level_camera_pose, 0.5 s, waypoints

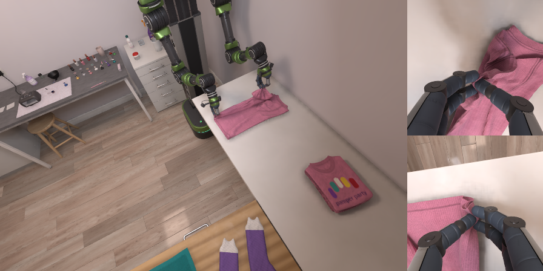R -61 964 792, 0 100 0, -40 0 92, 0, tips 0 -7 144, 12 4 147, -12 3 147. L 253 895 926, 0 100 0, 64 0 -76, 0, tips 0 8 144, 12 -3 146, -12 -3 147. Base. Camera 1009, -12 83 54, 99 15 0
R485741448500600500460500592000t500500500i500500500m500500500 L563724481500600500564500424000t500500500i500500500m500500500 B500500500

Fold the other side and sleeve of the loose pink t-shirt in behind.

R485741449500600500460500592000t500532478i500474484m500474483 L563724483500600500565500424000t500470479i500525485m500528483
